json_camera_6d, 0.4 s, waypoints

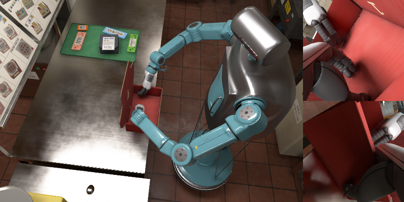R -61 -58 1508, -49 46 74, -12 80 -58, 7, tips 16 39 123, 21 60 124, 4 61 124. L -83 90 1423, -29 47 83, -13 84 -52, 44, tips 13 -21 124, 20 -81 125, 4 -79 125. Base. Camera 2115, 4 -54 -84
{"right": {"position": [-0.061, -0.058, 1.508], "rotation": [0.865, 0.376, 0.334, -0.124, 0.803, -0.583], "gripper": 0.007, "thumb": [0.016, 0.039, 0.123], "index": [0.021, 0.060, 0.124], "middle": [0.004, 0.061, 0.124]}, "left": {"position": [-0.083, 0.090, 1.423], "rotation": [0.949, 0.258, 0.180, -0.130, 0.844, -0.520], "gripper": 0.044, "thumb": [0.013, -0.021, 0.124], "index": [0.020, -0.081, 0.125], "middle": [0.004, -0.079, 0.125]}, "base": [0.000, 0.000, 0.000]}

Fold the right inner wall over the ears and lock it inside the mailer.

{"right": {"position": [-0.061, -0.052, 1.518], "rotation": [0.804, 0.408, 0.432, -0.129, 0.830, -0.543], "gripper": 0.000, "thumb": [0.017, 0.041, 0.122], "index": [0.021, 0.057, 0.123], "middle": [0.004, 0.056, 0.122]}, "left": {"position": [-0.084, 0.103, 1.431], "rotation": [0.952, 0.251, 0.177, -0.123, 0.840, -0.528], "gripper": 0.049, "thumb": [0.015, -0.015, 0.125], "index": [0.021, -0.080, 0.126], "middle": [0.004, -0.078, 0.125]}, "base": [0.000, 0.000, 0.000]}
